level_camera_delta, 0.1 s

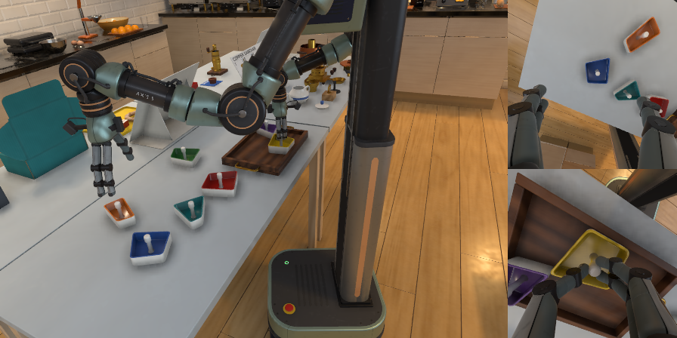R 63 614 1228, 1 100 -1, 10 -1 -99, 7, tips 0 -12 145, 12 13 146, -12 12 146. L -344 401 671, 0 100 0, 4 0 100, 126, tips 0 75 145, 12 -74 147, -12 -74 147. Base. Camera 686, -4 53 85, 100 7 0

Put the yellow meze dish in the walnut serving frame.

R500501500500500500498t500499500i500501500m500501500 L500500500 B500500500
